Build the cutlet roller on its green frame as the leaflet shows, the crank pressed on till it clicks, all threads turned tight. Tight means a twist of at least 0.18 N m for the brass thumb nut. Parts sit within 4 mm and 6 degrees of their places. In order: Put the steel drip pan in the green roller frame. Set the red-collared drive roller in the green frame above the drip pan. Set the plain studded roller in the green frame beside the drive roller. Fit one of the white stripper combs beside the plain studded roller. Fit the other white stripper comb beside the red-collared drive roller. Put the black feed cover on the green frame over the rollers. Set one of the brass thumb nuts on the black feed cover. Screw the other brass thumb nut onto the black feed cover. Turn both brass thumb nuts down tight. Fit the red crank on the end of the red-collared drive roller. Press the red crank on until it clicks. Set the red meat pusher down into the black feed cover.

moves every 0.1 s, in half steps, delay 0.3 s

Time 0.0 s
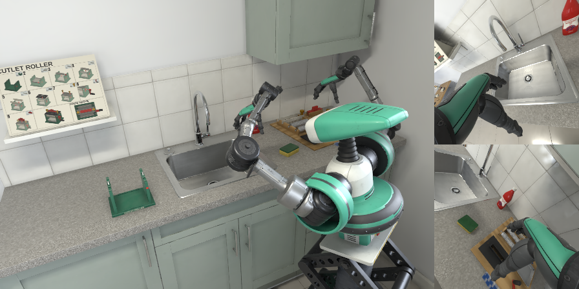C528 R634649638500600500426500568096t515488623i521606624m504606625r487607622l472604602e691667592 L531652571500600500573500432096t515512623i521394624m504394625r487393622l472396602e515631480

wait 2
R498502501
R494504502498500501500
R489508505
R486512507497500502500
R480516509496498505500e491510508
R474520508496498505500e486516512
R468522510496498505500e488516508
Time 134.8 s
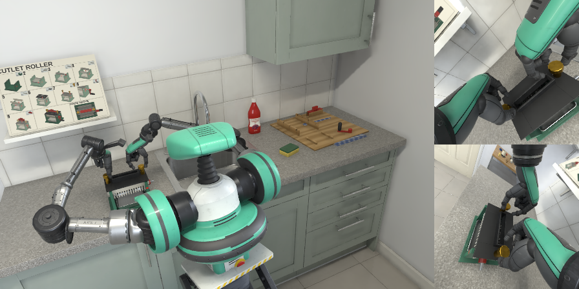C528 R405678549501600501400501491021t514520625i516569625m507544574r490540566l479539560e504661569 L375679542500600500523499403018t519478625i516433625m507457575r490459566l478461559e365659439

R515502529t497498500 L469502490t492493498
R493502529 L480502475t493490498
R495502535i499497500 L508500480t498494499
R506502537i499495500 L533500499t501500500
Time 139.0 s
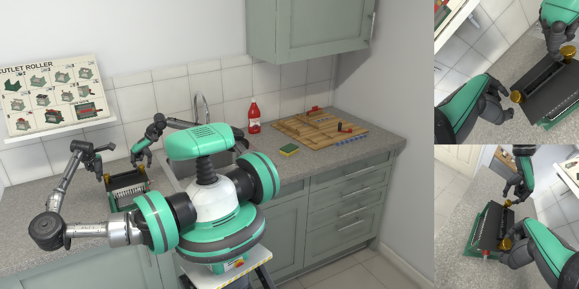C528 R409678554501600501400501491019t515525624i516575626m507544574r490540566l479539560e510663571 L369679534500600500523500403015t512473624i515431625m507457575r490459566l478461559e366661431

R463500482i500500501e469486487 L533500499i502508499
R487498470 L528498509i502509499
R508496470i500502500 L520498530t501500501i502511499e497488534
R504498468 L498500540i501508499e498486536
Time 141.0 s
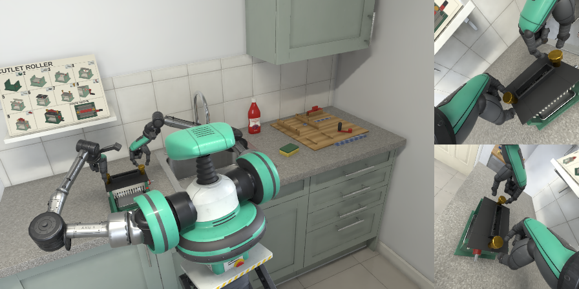C528 R404679557501600500400501491016t515524624i515567625m507543574r490540566l479539560e504662569 L375679535500600499523499403021t515476625i514424626m507457575r490459566l478461559e366660433

R496500466t508504500 L478500535i500500501
R506500467t509507500e509494503 L470502509i499497501
R526500470t509511499 L472500488e500500483
R540500494t504509499 L468500488t496497499e501496484
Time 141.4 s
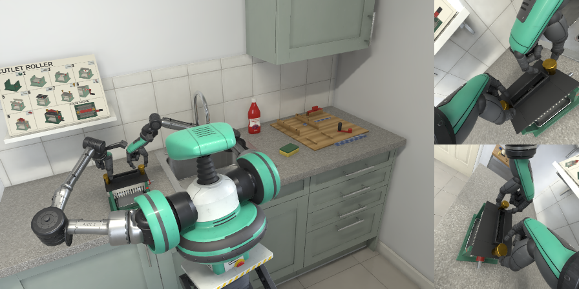C528 R404678552501600501400501491024t509518625i515569625m507544574r490540566l479539560e504662569 L377679541500600499523499403015t515476625i516434625m507457575r490459566l478461559e365659440

R537500518t499501500 L466500499t492496499
R514502531t497498500 L469502490t492493499
R494502531 L478502472t493490498
R495502535 L502502460
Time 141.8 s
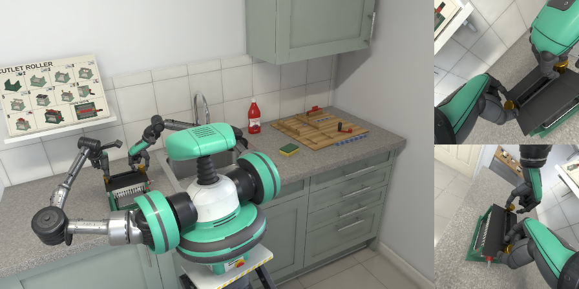C528 R410678548500600502400500491014t518527624i515569625m507544574r490540566l479539560e510662571 L372679540500600499523499403023t520482625i515431626m507457575r490459566l478461559e365659438

R505502535i499495499 L525500466t501500500
R497500534i499493499 L533498492t503502501
R477498526i500491499 L530496511
R462498502 L533498509
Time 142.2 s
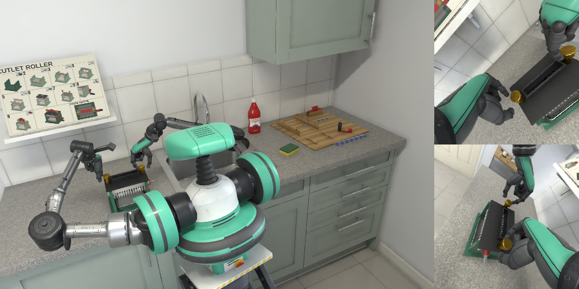C528 R409678554501600501400501491019t516525624i515575626m507544574r490540566l479539560e510662571 L369680534500600500523500403014t512473623i515431626m507457575r490459566l478461559e366661431

R462498480i501500500 L533500499i502507499
R484498470i500502500 L530498508i502509499
R506498469 L520498530i502511499
R506500469 L498500540i501508499
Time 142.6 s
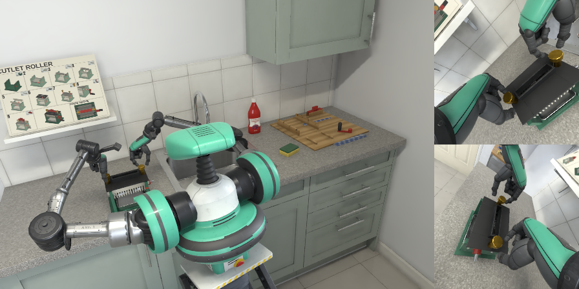C528 R404679557501600500400501491015t516525624i515567625m507543574r490540566l479539560e504662569 L374679535500600499523499403020t515476625i514424626m507457575r490459566l478461559e366660433

R496500466t507505500 L478502535i500500499
R508500465t509507500 L468500510i499497500
R526502470t509511500 L469498487
R538500495 L468500488
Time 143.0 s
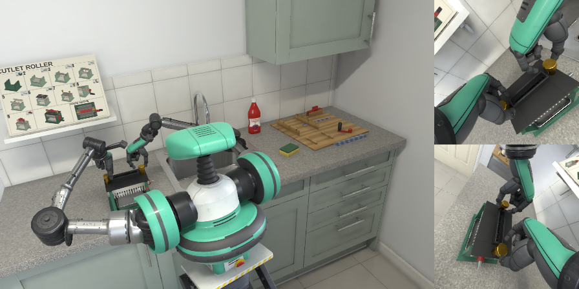C528 R404678552501600501400501491023t509518624i515569625m507544574r490540566l479539560e504661569 L377679541500600499523499403015t515476625i516435625m507457575r490459566l478461559e365659439

R537500518t499501500 L467500498t491497499
R515500529t497498500 L468502488t488496499
R492502530i500499500 L471502469t487491498
R492502535i499496500 L496502459t491490498
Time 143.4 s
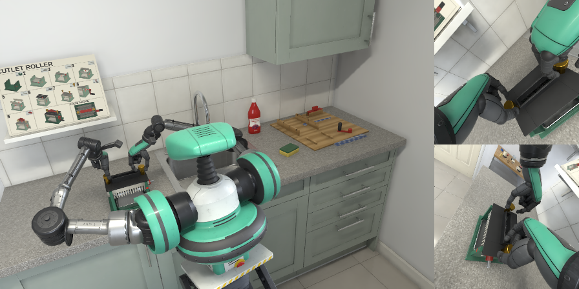C528 R410678549500600501400500491014t518527624i515569625m507544574r490540566l479539560e510663571 L372679540500600499523499403021t525480625i515431625m507457575r490459566l478461559e365660438

R505502538i499495500 L523500467t500498500
R497500534i499493499e500494500 L535498491t503501500
R480500524 L531496510t504503501e498490511
R480500492i500495499 L534498510
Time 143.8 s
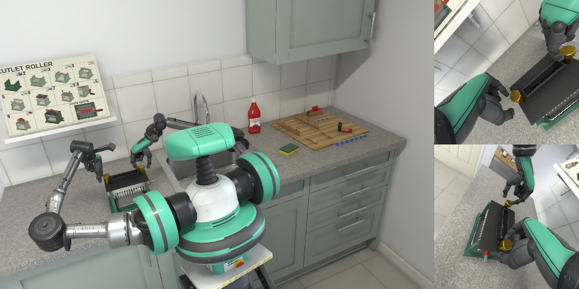C528 R409678553501600501400501491019t515525624i515574626m507544574r490540566l479539560e510663571 L369680534500600500523500403014t511473623i515431625m507457575r490459566l478461559e366661431

R496498466i500501500 L537498501i502507499
R504498468 L533498509i502508499
L520498525i502511499
R501498497 L490500521
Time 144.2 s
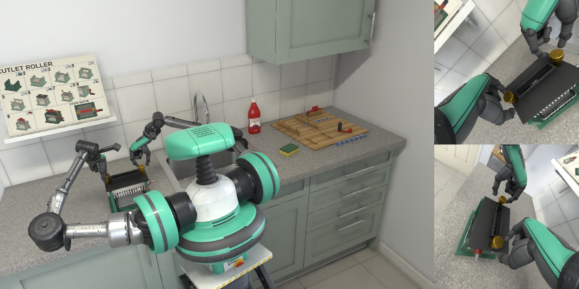C528 R406679556501600501400501491015t515525624i515567625m507543574r490540566l479539560e507662570 L374679535500600499523499403020t515476624i514424626m507457575r490459566l478461559e366660433

L467502506i500501500
L469500494i499498501
hold
Li499498500
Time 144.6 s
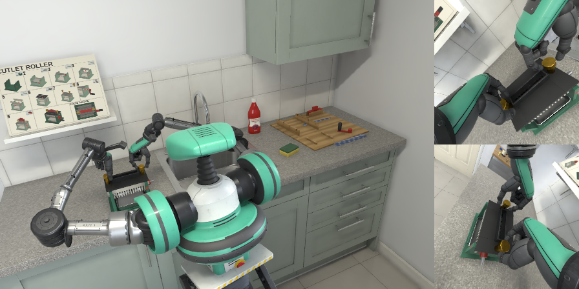C528 R407678553501600501400501491016t515525624i515569625m507544574r490540566l479539560e507662570 L376679538500600499523499403016t515476625i516434625m507457575r490459566l478461559e366660436

hold
hold
hold
R500502500 L500500500
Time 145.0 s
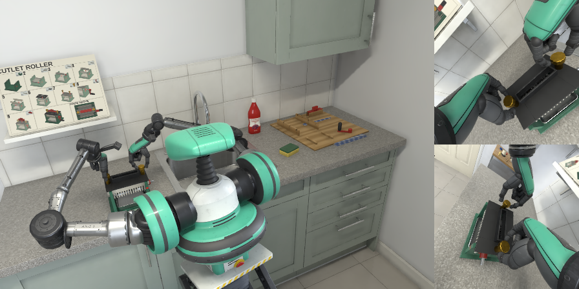C528 R407678553501600501400501491016t515525624i515569625m507544574r490540566l479539560e507662570 L373679537500600499523499403017t515476625i515431626m507457575r490459566l478461559e366660435

R500502500 L501500502
hold
hold
hold
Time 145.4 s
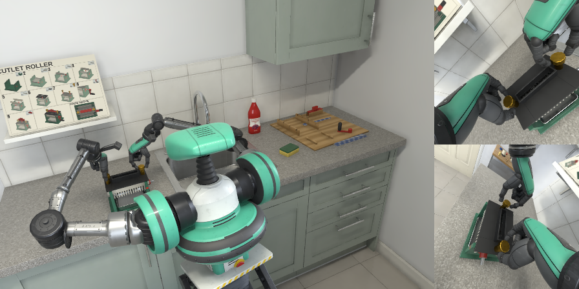C528 R407679553501600501400501491016t515525624i515569625m507544574r490540566l479539560e507662570 L373679537500600499523499403017t515476625i515431625m507457575r490459566l478461559e366660435

L479498495
R502498499 L463498489
L482498478
L515498473
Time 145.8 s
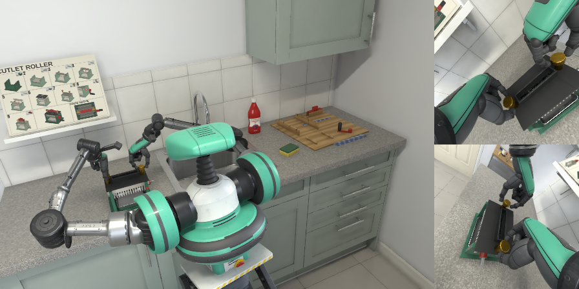C528 R407679553501600501400501491016t515525624i515569625m507544574r490540566l479539560e507662570 L372679538500600499523499403017t515476625i515431625m507457575r490459566l478461559e366660435

L528498488
L527498508
L533500509499502498500i501504500
R503498501 L537500501i502507500
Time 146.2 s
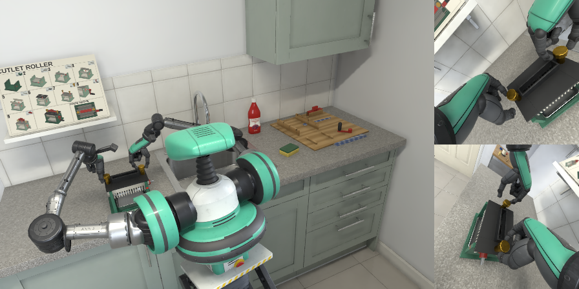C528 R407679553501600501400501491016t515525624i515569625m507544574r490540566l479539560e507662570 L371679533499600499523500403019t515476625i514427626m507457575r490459566l478461559e366661431

L532500512i502509499
L521498527i502512498e497488527
L489500520
R498500501500496500500 L466500504500498500500i500499500
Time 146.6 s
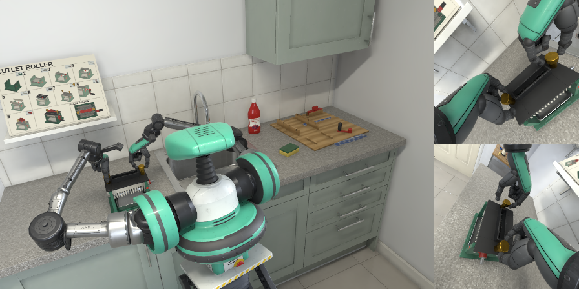C528 R407679553501600501400501491017t515524624i515569625m507544574r490540566l479539560e507662570 L377679536500600499523499403019t515476625i515428626m507457575r490459566l478461559e366660434

R498500501500472500500 L471500496500480500500i499497501
R500498500500444500500 L488498496500462500500
R502496499500430500500 L500496500501454502500
R500498500500434500500 L503498501501456502500
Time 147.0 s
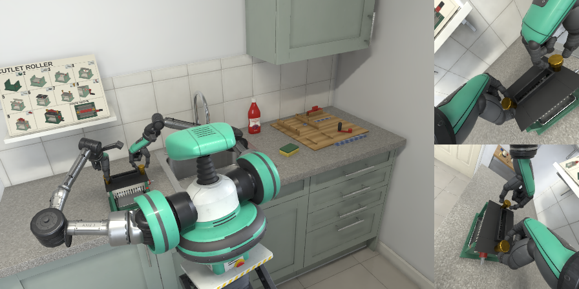C528 R407679553501600501401501483017t515524624i515569625m507544574r490540566l479539560e507663570 L373679538500600499528499404017t515476625i516432625m507457575r490459566l478461559e366659436

R500500500500458500500 L503498501500472500500
R500500500500482500500 L500500500
L500498500500498500500
hold
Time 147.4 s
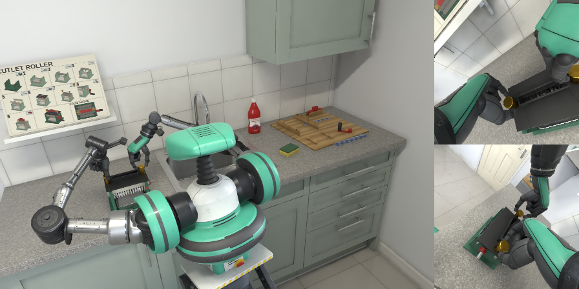C528 R407678553500600501417501444017t515524624i515569625m507544574r490540566l479539560e500665568 L373679538500600499554499416017t515476625i515431626m507457575r490459566l478461559e365658439

hold
hold
hold
Rt500505500i500496500 L502502499t500494500i500506500
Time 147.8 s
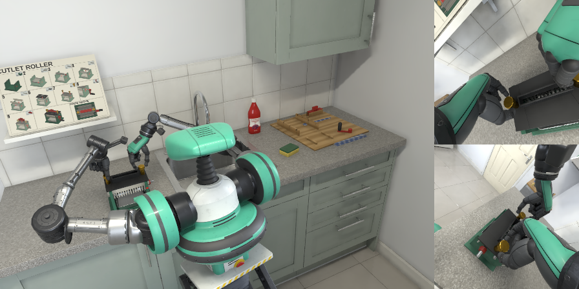C528 R407678553500600501418501442017t515524624i515569625m507544574r490540566l479539560e500665568 L373679538500600499555499416017t515476625i515431626m507457575r490459566l478461559e365658439

R500500500
Rt500505500i500496500 Lt500494500i500506500
Rt500508498i501493498 Lt501491498i502510498m500500499
Rt502526491i504475491m500500497r500500498l500500498 Lt503473490i505528489m500500497r500500498l501500498
R500502500500504500500t505541479i508461479r500500497 L500500500500504500500t506457479i509541477r500500497
R500500500500520500500t506545475i509457475m500500497l501500497 L500500500500520500500t507453474i510545472m500500497l501499497
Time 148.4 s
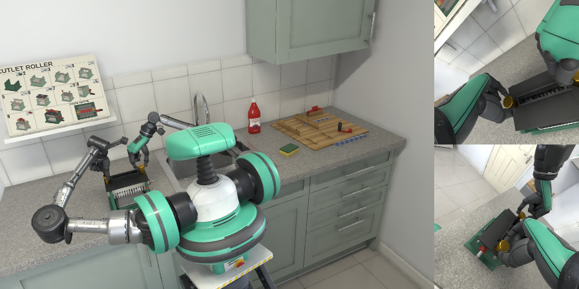C528 R407678553500600501418501442011t515528624i515566625m507544574r490540566l479539560e500665568 L373679538500600499555499416011t515472625i515435626m507457574r490459566l478461559e365658439

R501500497500538500500t506545474i509457474m500500497r500500497e527492511 L500500500500536500500t506452473i510545471m500500497r500500497
R501500497500546500500t507544475m500500497r500500497l501501497 L500500500500546500500m500500497r500500497l501500498
R499500498500548500500t509544475m500500497r500500497 L498500501500550500500t504454474m500500497l500500498
R499500498498548501500m500500497r500500497l500500498 L499500503502550499500t503456475i510547471m500500497r500500497l500500498
R498500501499546503500t513544475m500500497r500500497l500500498 L501500504502546499500
